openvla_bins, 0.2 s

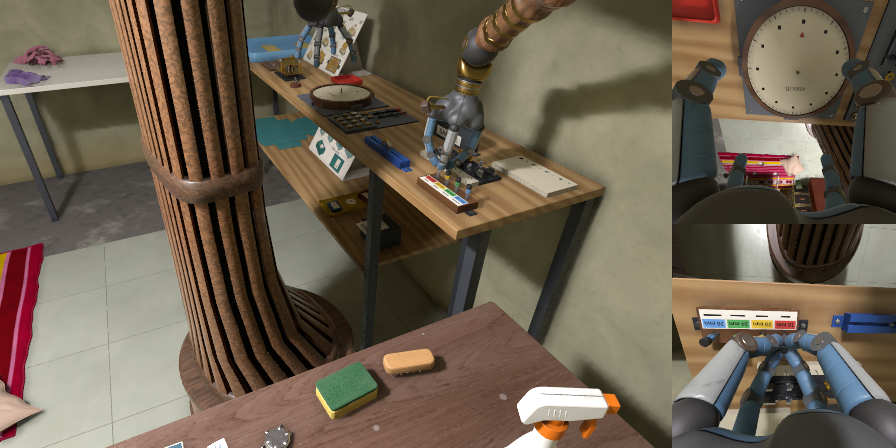R 275 -161 1119, -17 83 53, 29 -47 83, 10, tips 0 -15 180, 15 0 179, 0 15 179, -15 0 179. L -39 -634 1645, 0 84 55, 96 15 -22, 195, tips 0 110 179, 110 0 179, 0 -110 179, -110 0 179. Base. Camera 1447, 0 -84 -55

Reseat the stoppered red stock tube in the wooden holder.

126 128 129 129 131 125 0 128 128 128 128 128 128 128 128 128 128 128 128 128 128 128 128 128 128 255 128 128 128 128 128 128 128 128 128 128 128 128 128 128 128
